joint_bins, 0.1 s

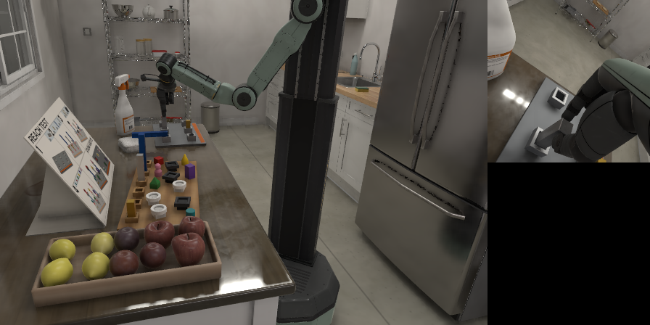R joints 71 26 90 -36 -100 60, 162 -598 1032, -1 0 -100, -80 -60 1, 11, tips 21 33 149, 22 73 150, 8 54 75, -13 52 67. Torso joints 781. Base. Camera 1481 362 1462, -85 -36 -39, -40 91 4

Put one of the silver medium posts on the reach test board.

127 131 134 127 122 122 58 128 126 128 128 130 128 128 127 133 128 128 129 128 128 128 128
